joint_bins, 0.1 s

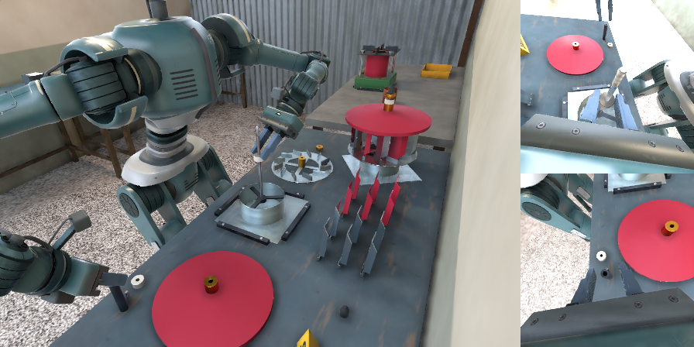R joints 103 117 -123 112 -67 84 -109, 193 -412 107, -11 60 -79, 98 18 0, 41. L joints 64 47 -78 127 -77 54 -42, 284 4 190, -26 -72 -64, -94 34 0, 26. Torso joints 407. Base. Camera 663 -596 561, -46 72 -52, 86 51 -6

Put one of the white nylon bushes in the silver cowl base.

128 128 128 128 128 128 128 96 124 127 120 123 124 122 121 1 128 128 128 128
